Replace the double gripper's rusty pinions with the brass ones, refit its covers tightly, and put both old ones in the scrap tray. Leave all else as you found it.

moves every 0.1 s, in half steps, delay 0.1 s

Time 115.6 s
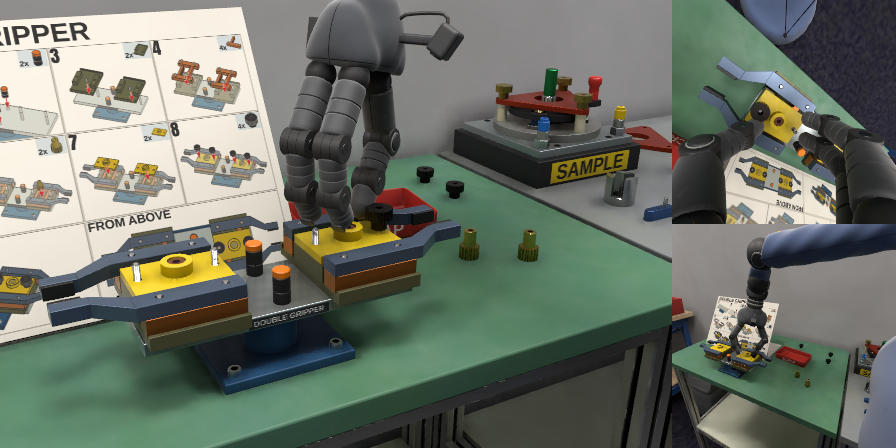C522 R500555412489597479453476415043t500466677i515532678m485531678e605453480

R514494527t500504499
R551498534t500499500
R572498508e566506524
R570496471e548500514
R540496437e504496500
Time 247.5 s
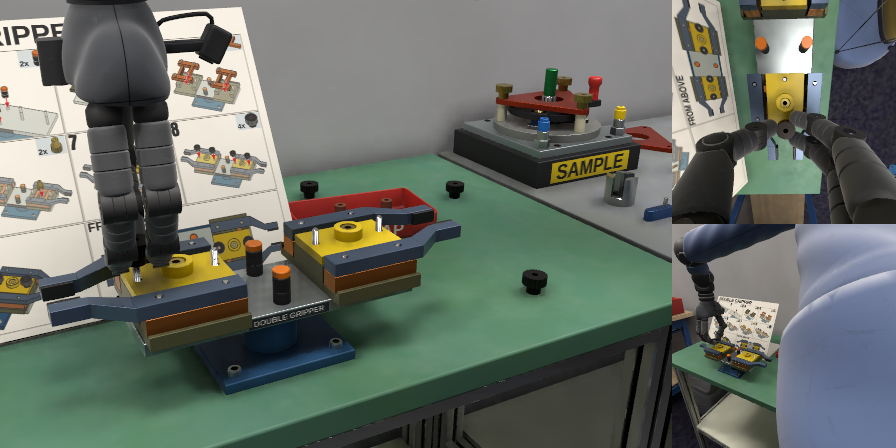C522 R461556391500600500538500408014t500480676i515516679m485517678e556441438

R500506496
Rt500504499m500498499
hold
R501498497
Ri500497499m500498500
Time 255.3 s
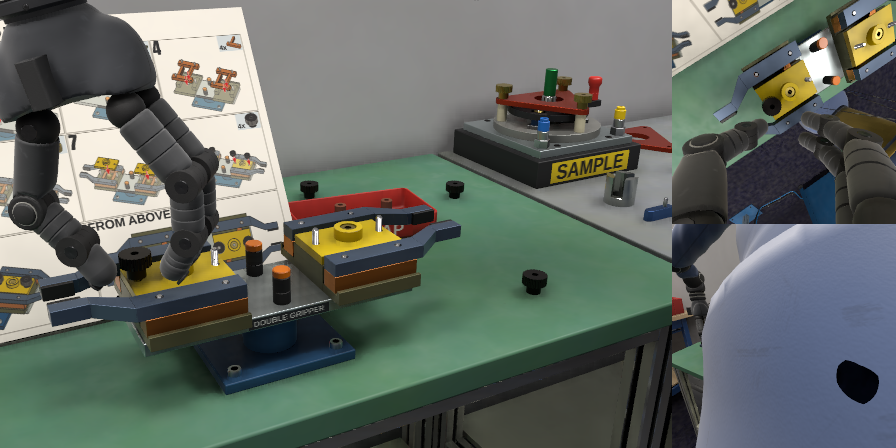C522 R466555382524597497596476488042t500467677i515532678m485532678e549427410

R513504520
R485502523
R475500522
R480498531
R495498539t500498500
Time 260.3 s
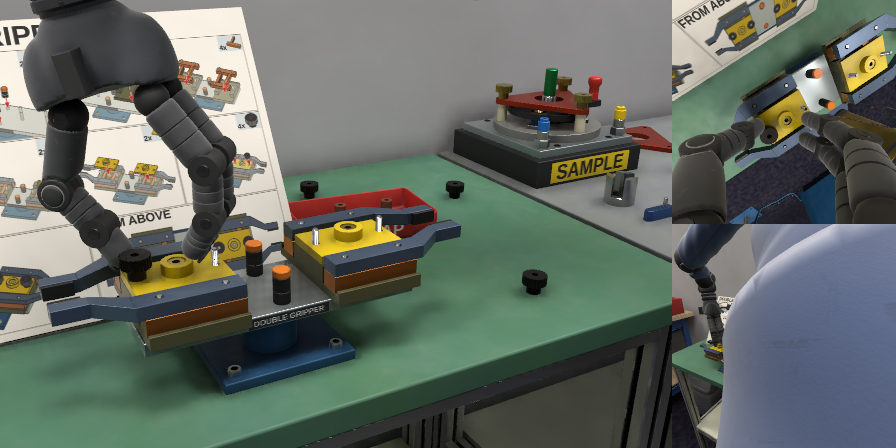C522 R467556395524597497596476487047t500462677i515532678m485532678e552427415

R523494519t500507499
R496492518t500506499
R458496497t500501500
R441498467t500499500
R457500437t500498500
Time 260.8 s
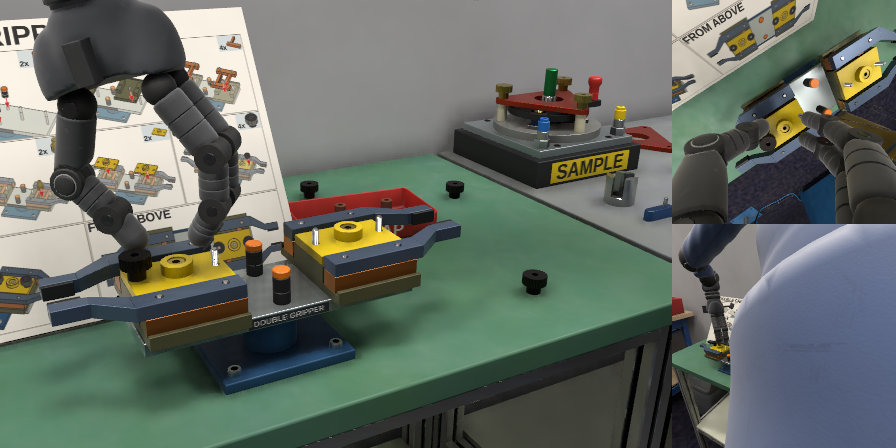C522 R464555396524597497596476488040t500469677i515532678m485532678e551427414

R493498425
R534496435
R553496464e523486524
R539500498
R512504519
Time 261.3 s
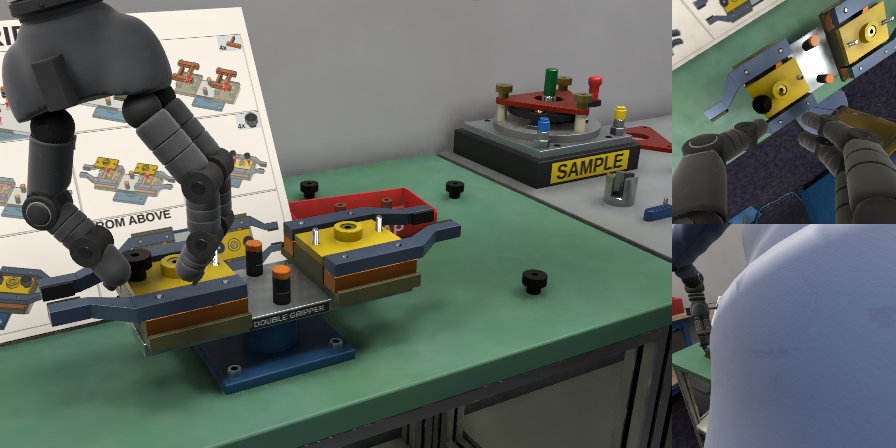C522 R468555383524597498596476488042t500467677i515532678m485532678e550427411

R485502523
R475500522
R481498532t500497501
R495498539
R510500537
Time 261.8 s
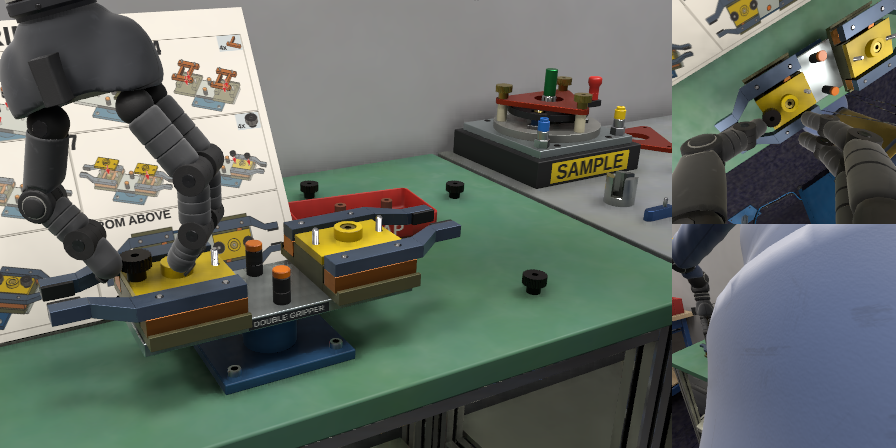C522 R463555389524597497596476488045t500464677i515532678m485532678e548428411

R523498531
R533498521t500505499
R534496514t500506499
R522494520t500507499
R509492522t500506499
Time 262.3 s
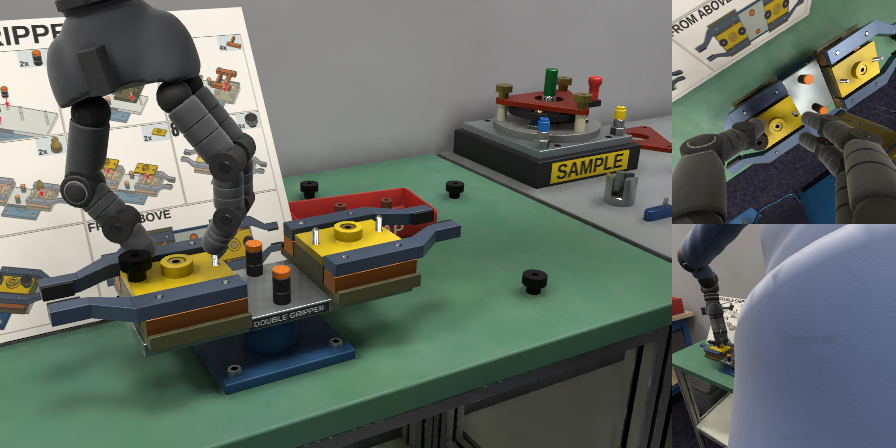C522 R470555397524597497596476487042t500467677i515532678m485532678e554426417

R502496513t500501500
R499498503t500499500
hold
hold
R468498485t500499500
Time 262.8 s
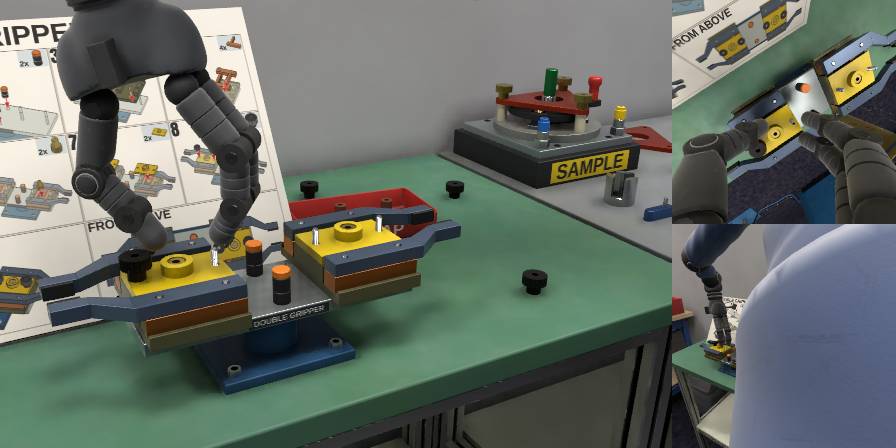C522 R470555399524597497596476488041t500468677i515532678m485532678e554426417

R440498470
R449500443500500500500
R481498424
R523496430
R551496449e520486517
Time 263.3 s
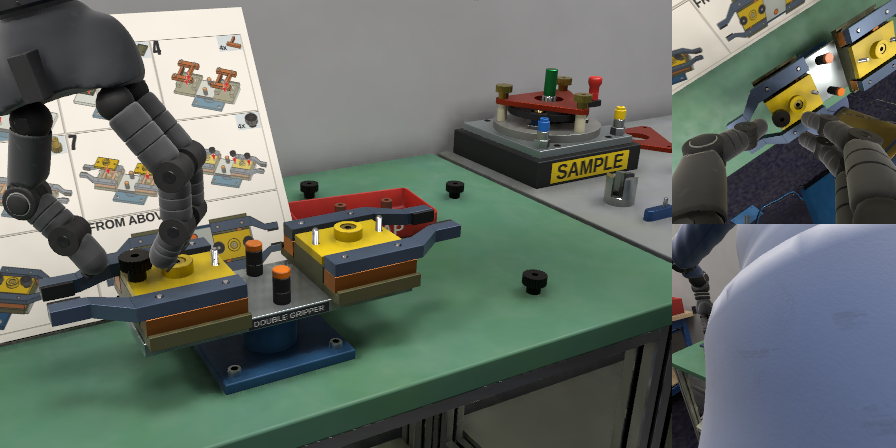C522 R462555385524597497596475487042t500467677i515532678m485532678e547429409

R546500485
R522502516
R492502524
R475500522
R477500530
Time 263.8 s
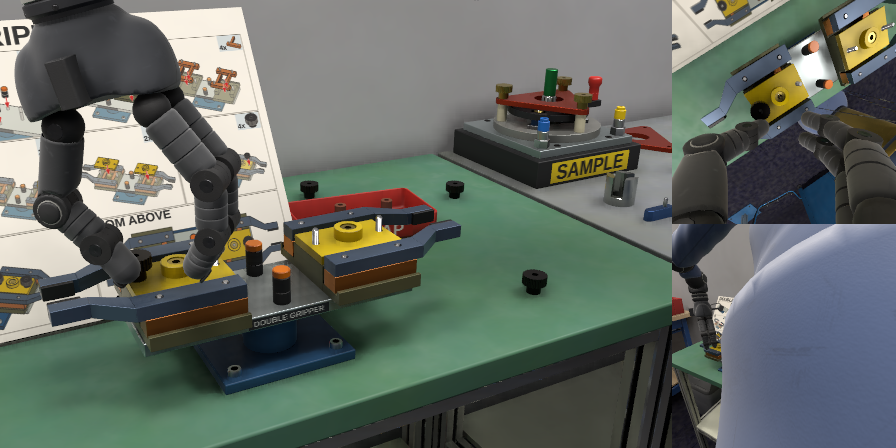C522 R465555385524597497596476488041t500468676i515532678m485532678e549428411

R490500537
R507498537
R519498533
R532496524
R537496515t500505499
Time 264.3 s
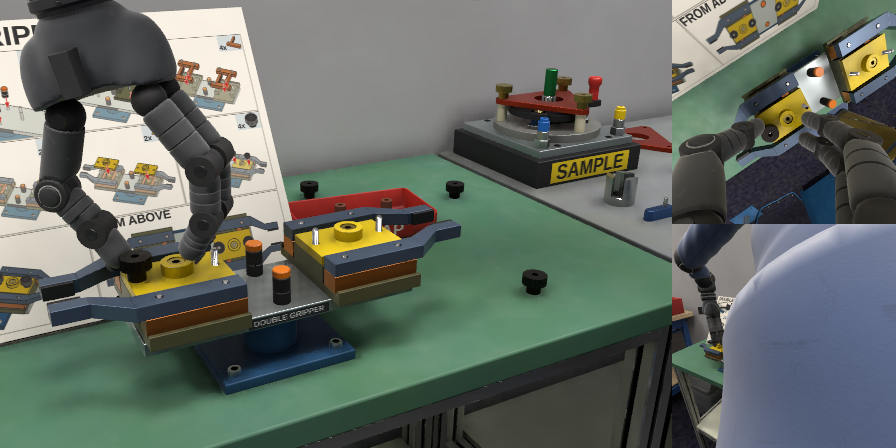C522 R466556394524597497596476487047t500462677i515532678m485532678e551427415

R526494516t500507499
R506494520t500507499
R469496505t500503500
R440498479t500499500
R449500445
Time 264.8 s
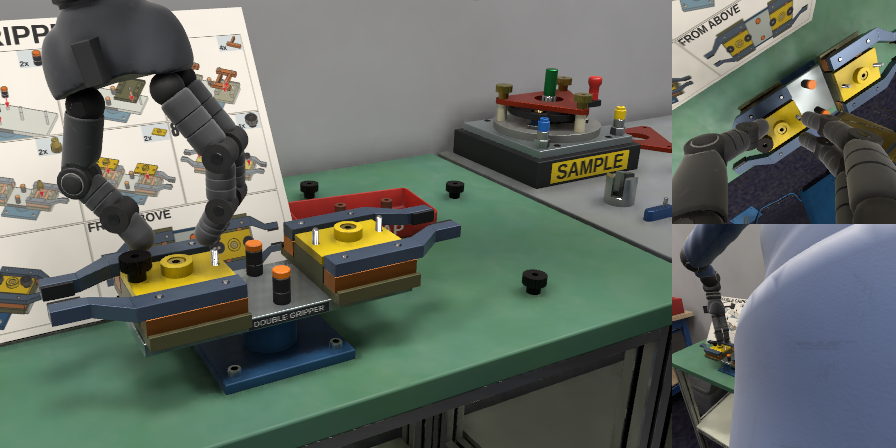C522 R463555396524597496596476488040t500469677i515532678m485532678e549429413

R481498424
R524496429
R551496451
R546498488
R522502516
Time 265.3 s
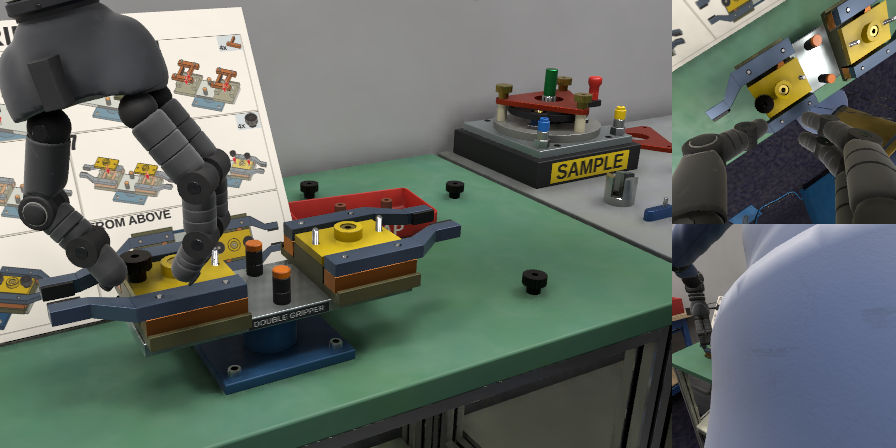C522 R468555382524597497596476487042t500467677i515532678m485532678e550428412

R492504524
R474502520
R474498529
R488498538t500497501
R507498539
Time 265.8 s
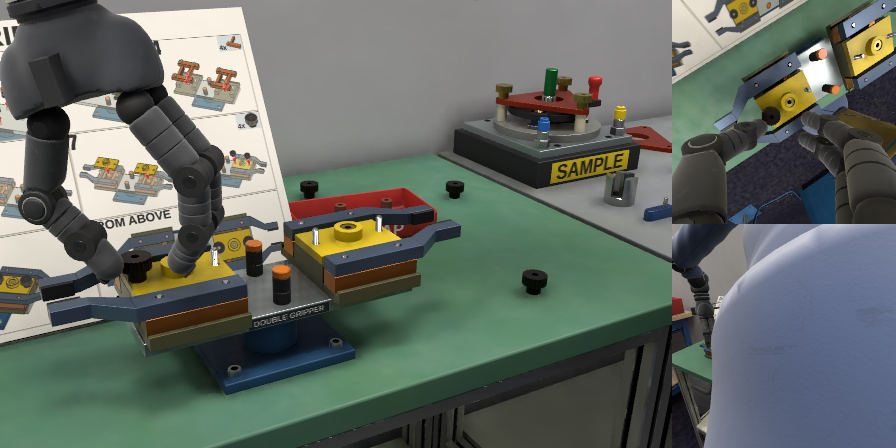C522 R463556389524597497596476488044t500465677i515532678m485532678e548429412

R520498535e512494514
R531496522
R536496513t500505499
R525494519t500506499
R506492521t500508499
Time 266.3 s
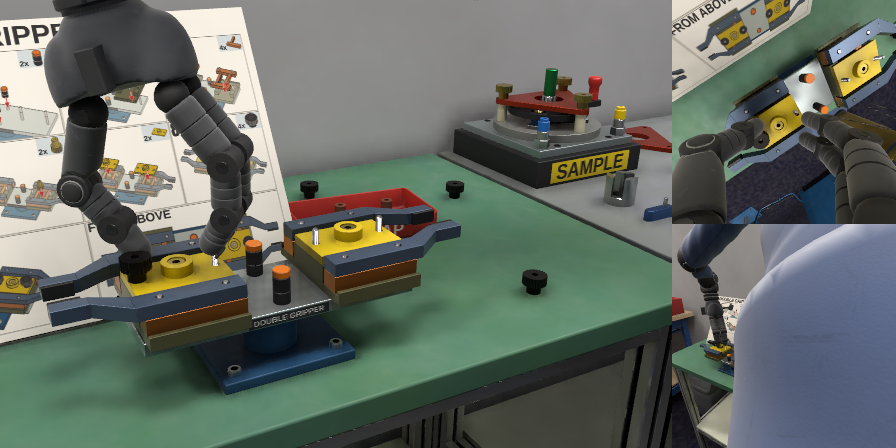C522 R469555396524597497596476487043t500466677i515532678m485532678e554426418

R469494505t500503500
R442498478t500500499
R451502444t500498500
R481500424
R522496428
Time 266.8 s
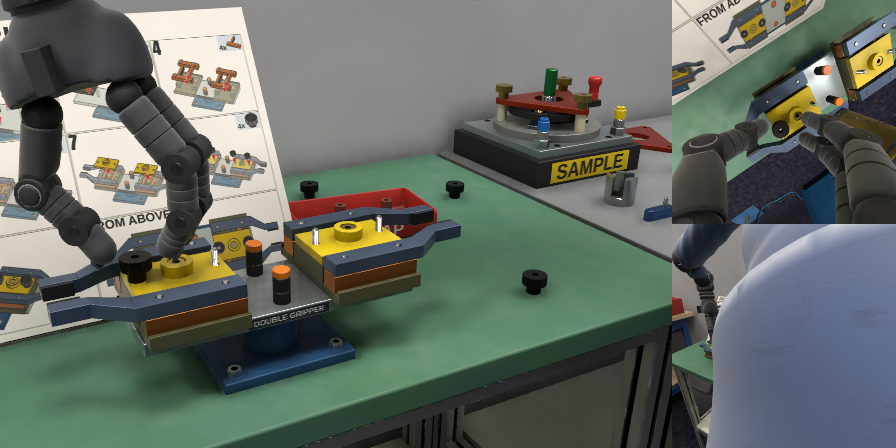C522 R460555388524597497596475487042t500467676i515532678m485532678e546430409

R551494451
R546498488
R522504516
R492504524
R474500520
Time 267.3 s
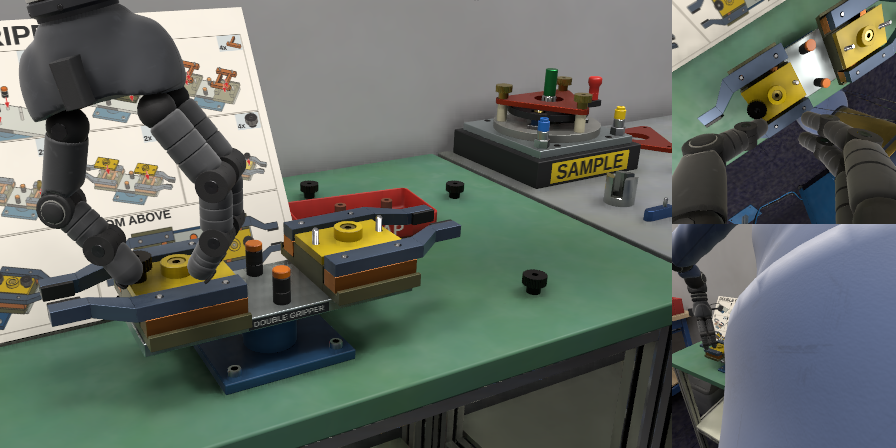C522 R467555384524597497596476488040t500469676i515532678m485532678e549428413

R474498529
R486498539
R504498543t500499500
R520498535
R531496522
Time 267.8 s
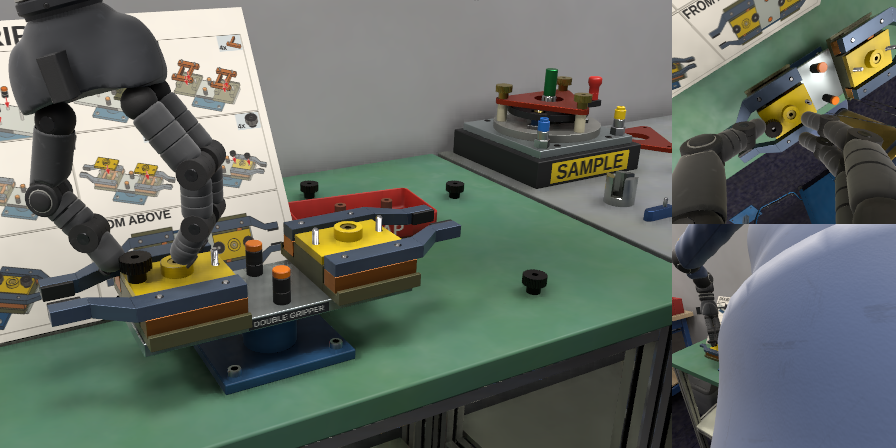C522 R464556393524597497596476488045t500464677i515532678m485532678e550429414

R536494513t500503500e521488519
R526494516t500505500
R506492520t500505499
R469494505
R439498482t500500499
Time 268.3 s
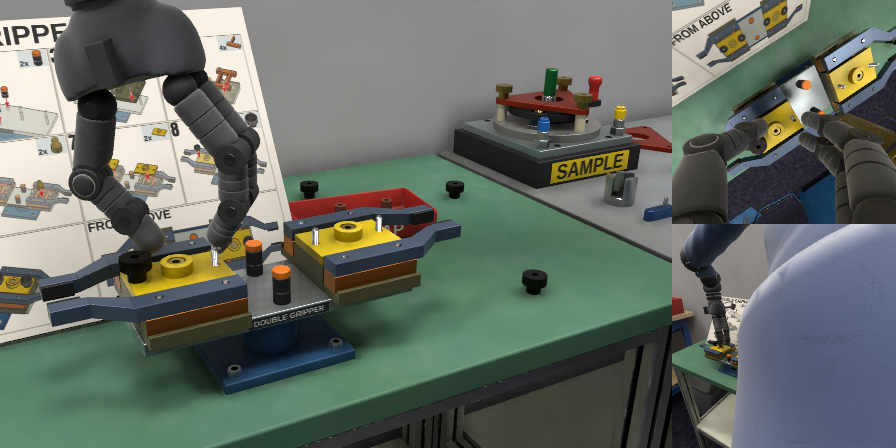C522 R467554398523597496596476488041t500468676i515532678m485532678e552427416

R450502463t500499500
R476500461501506502500
R496498475503534510500
R505500493505558515500
R507500505504544512500
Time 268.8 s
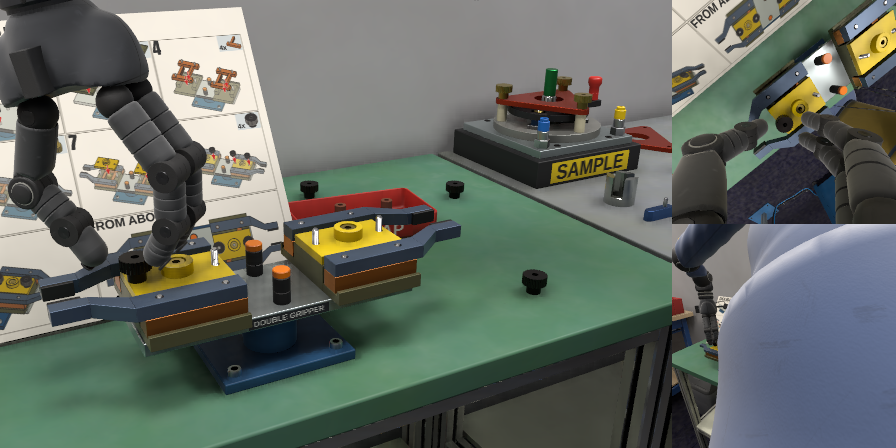C522 R460555391518598494592481465042t500467676i515532678m485532678e550433420

R503498501501516506500
hold
R499498494500500500500
R501498497500506500500t500504500i500496500m500495500
R504500500503534505500i500495500m500494500
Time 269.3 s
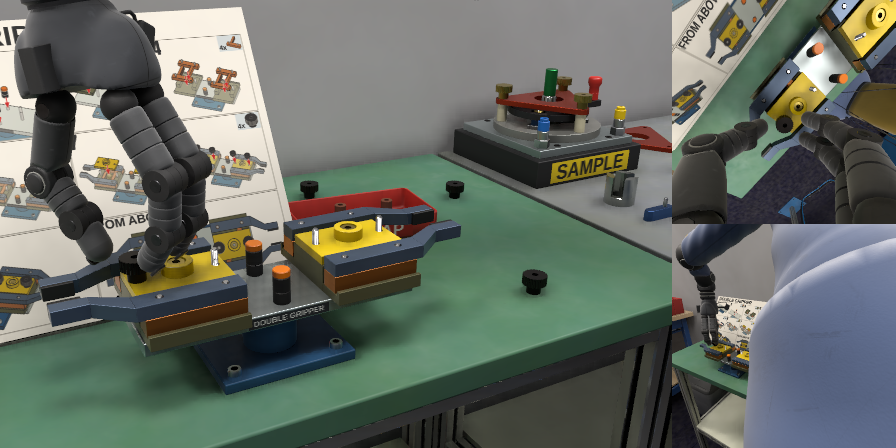C522 R460555391515599493589484457041t500468676i515531678m485531678e551434424

R506500499507562510500t500505500i500495500e521524559
R505502502510576511500t500504500i500495500m500494500
R504504498512574510500t500504500i500495500m500494500
R503506496512546510500t500504500i500495500m500494500
R502506495511516508500t500504500i500495500m500494499
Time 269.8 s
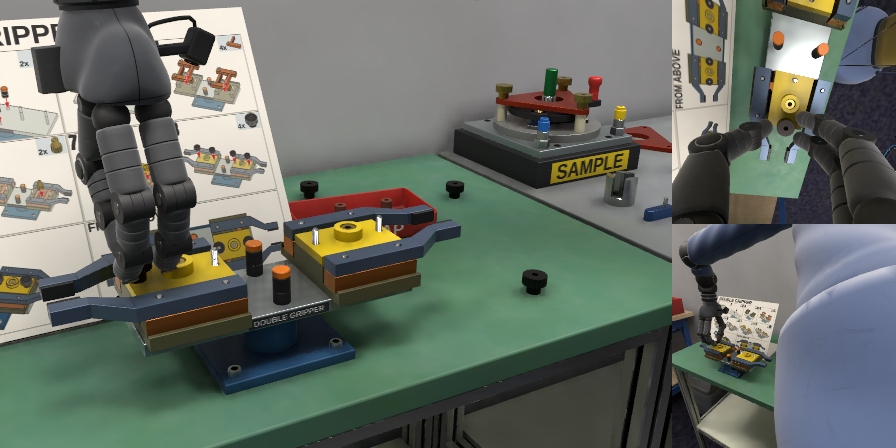C522 R460557392502600497551496414025t500475676i515524678m485522679e556439437

R502502495507502505500t500504500i500495500m500494499
R500500496t500504500i500495500m500494500
Rt500504500i500495500
Rt500504500i500495500m500501500
Rt500499500i500495500
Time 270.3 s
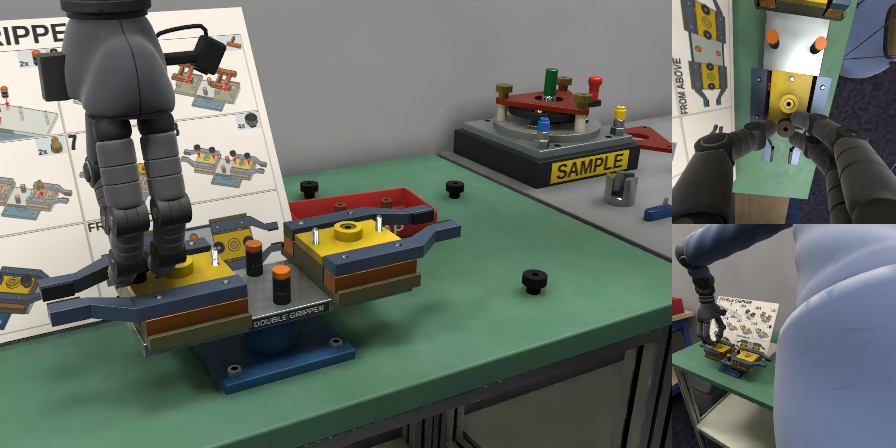C522 R460558391500600500551500414016t500479677i515518679m485518679e556439436

Rt500508497i500493497m500491497
Rt500515494i500488495m500484495
R499498498500504500500t500517493i500487494m500483494
R501498497502528499500t500517493
R501498497502556499500t500517493i500487495m500484494e494520510
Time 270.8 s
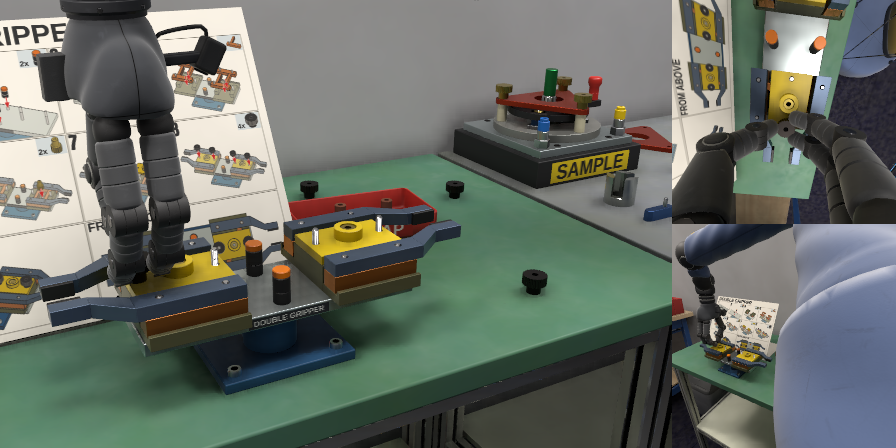C522 R460558391500600500543500410012t500481676i515515677m485516678e556440437

R501498497500568500500t500516493i500489495
R502498499500572500500t500517493i500488495
R502498499500572500500t500516493i500489496e496508505
R501498497502566499500t500517493e500490491
R501498497503542501500t500519491i500486494m500481492
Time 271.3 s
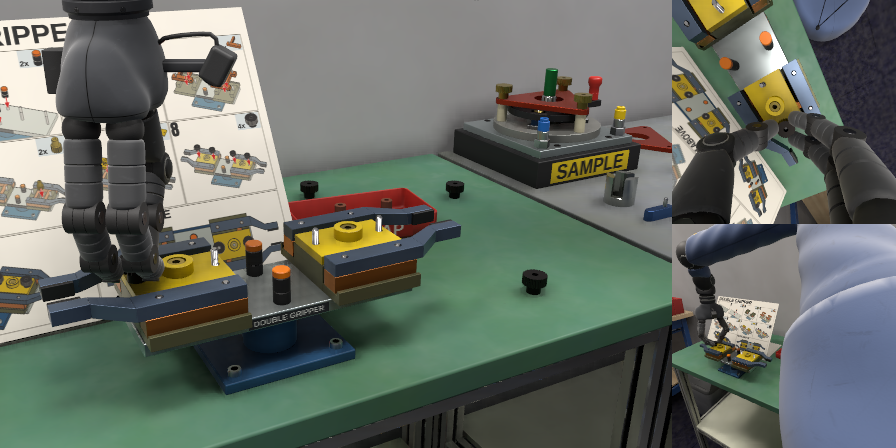C522 R461558391500600500480500402011t500481676i515514677m485517678e555443439

Rt500522490i500485494m500479491
R499498498500504500500t500523489i500485493m500478490
hold
Rm500478491
Rt500517493i500489496m500483494
R499496498t500506498i500496499m500494498
R499494498t500499500i500501500m500501500
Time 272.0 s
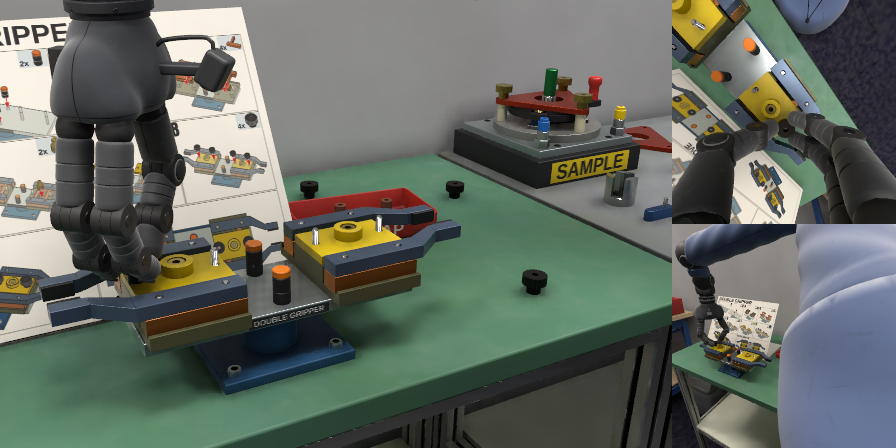C522 R461558391500600500473500404012t500481676i515514678m485517679e555443439

R499492498t500498500i500502500m500502500
R499490498t500497499i500503499m500502499
R499480498t500496499i500504499m500503499
R503474501t500488500i500514499m500513499
R514472513500496500500t500491501i500514500m500512500
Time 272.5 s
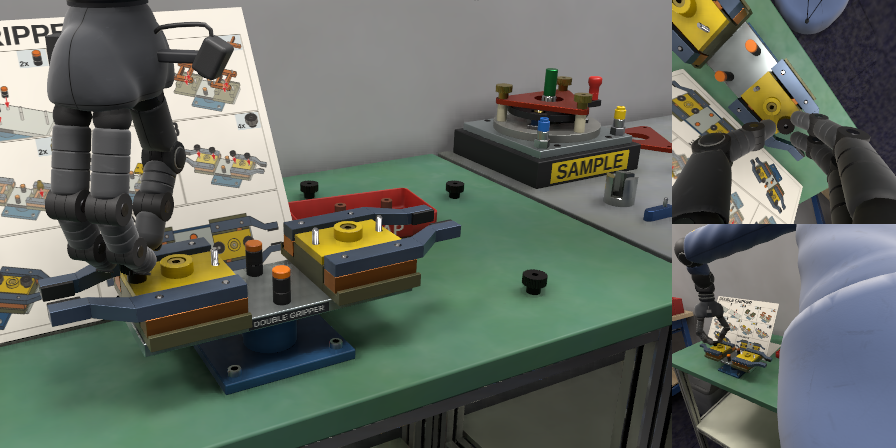C522 R461554392500600500473500404024t500475675i515521677m485522678e557441439

R527474531500494500500t500493501i500510501m500508500e531480518
R548476554500490500500
R564482573500484500500
R576490587499482498500e578486561
R580494591501482497500e584486558
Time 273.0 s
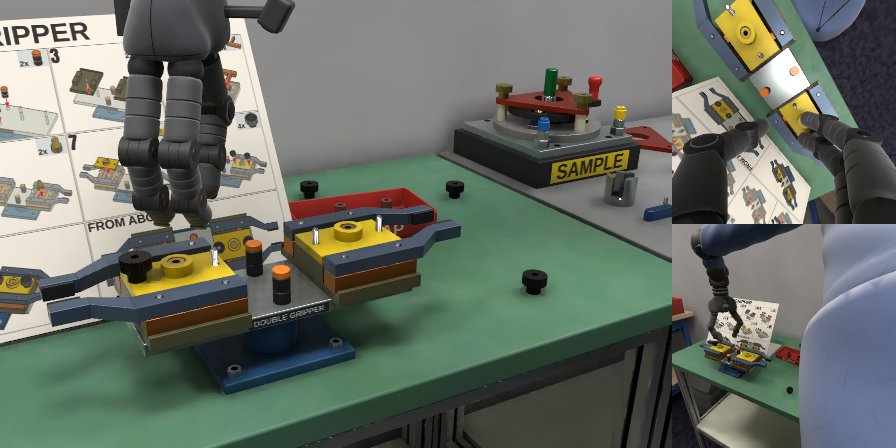C522 R475550408500600500484500401039t500468676i515531678m485530678e573435450

R580494596502482499500e588490558
R579496597502482499500e589494556
R572498602501480497500e584498549
R564498609501480497500e578500543
R551498613499482498500e567500535
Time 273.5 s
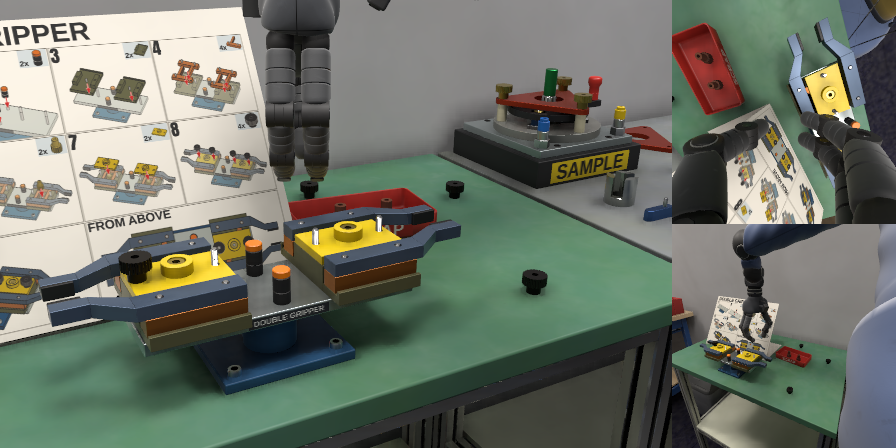C522 R495549436499600500502500400039t500468676i515531678m485530678e598433465

R539498615501482497500e554502526
R522498621502482499500e537506519
R507498624502482499500e518508513
R490498622502482499500e494510505
R476500620502482499500e476514501
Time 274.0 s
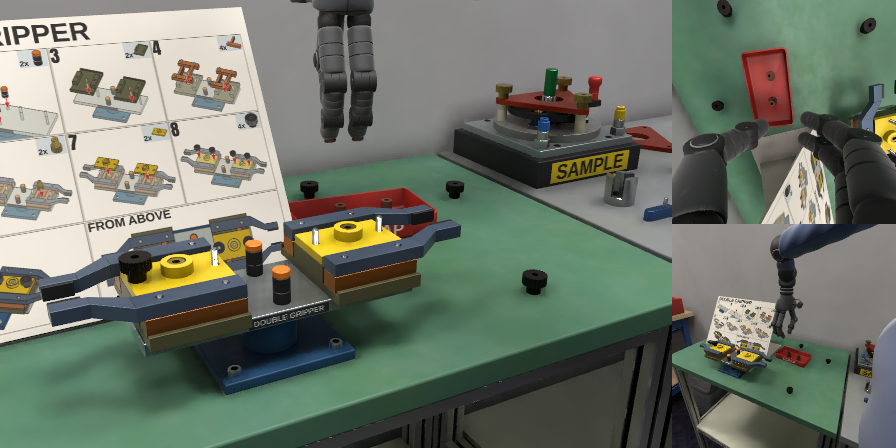C522 R500549470500600499520499402039t500468676i515531678m485530678e607434470

R469510619503480501500e462520499
R468524613503480501500e454532503
R471544593504482500500e457560522
R477560574504484500500e460570527
R485568546503486501500e471556522
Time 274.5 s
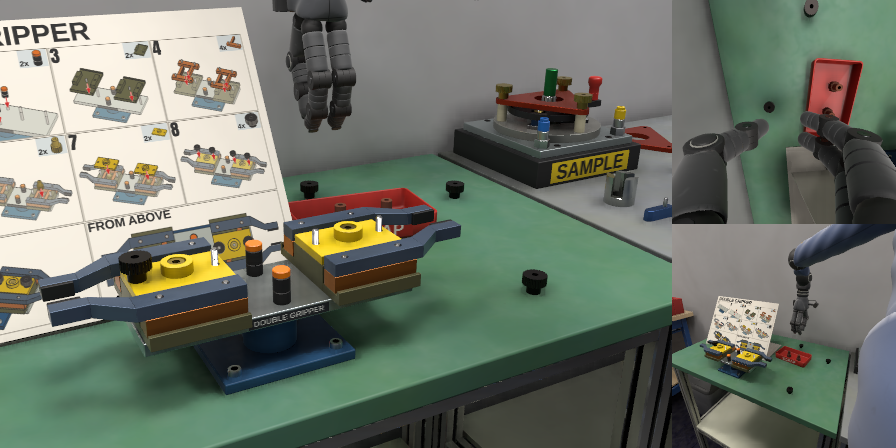C522 R494557496501600499535499406039t500468676i515531678m485530678e599442471

R489566523503490501500e478550518
R494554505503494501500e486550521
R497542499e495552525
R499522498e498538519
hold
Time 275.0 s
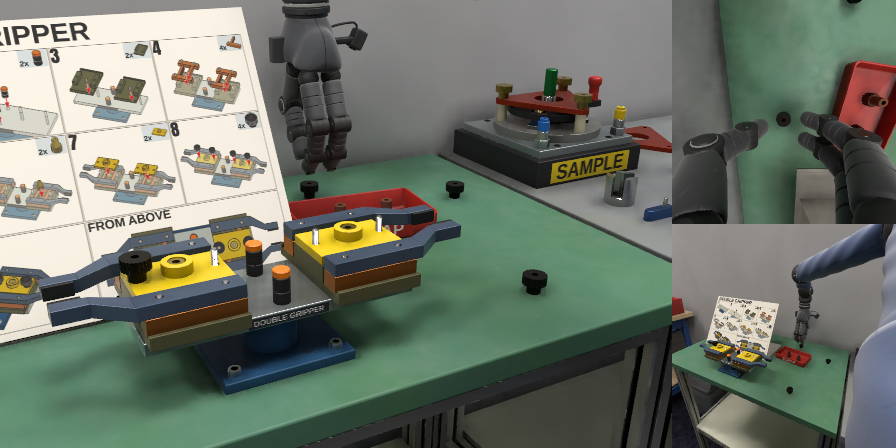C522 R492572502500600500542499409039t500468676i515531678m485530678e595456478

hold
hold
hold
R497514499t500504500i500496500m500496500
R496528500t500505500i500495500m500495500
